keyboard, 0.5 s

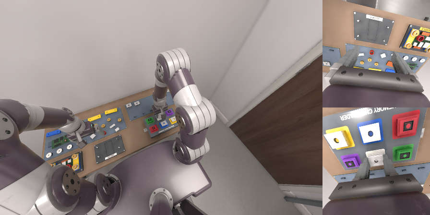R -10 692 390, 0 100 1, -90 0 -44, 39. L -366 580 189, 0 100 0, -90 0 -43, 94. Base. Camera 744, 0 84 55, 100 0 0

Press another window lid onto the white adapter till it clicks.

R> f4 s1 x11 L> s1
